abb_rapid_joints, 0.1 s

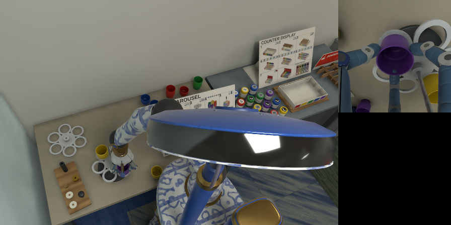R joints -50 28 -2 125 2 28 0, 305 276 102, -1 0 -100, 70 72 -1, 49, tips 0 -32 146, 29 16 146, -28 16 146. Torso joints 581. Base. Camera -230 369 1298, 51 -28 -82, -39 -92 7
MoveAbsJ [-49.8,27.7,-1.9,124.5,2.5,28.4,0.1], vmax, fine, tool0;
g_MoveTo 49.3;
Set_thumb [0.0,-32.1,146.4];
Set_index [29.0,16.5,146.2];
Set_middle [-28.2,16.1,146.2];
Set_torso [581.4];
Set_base [0.0,0.0,0.0];

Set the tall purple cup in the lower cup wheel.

g_MoveTo 34.6;
Set_thumb [0.0,-26.2,144.7];
Set_index [21.5,12.0,144.2];
Set_middle [-20.4,11.4,143.9];
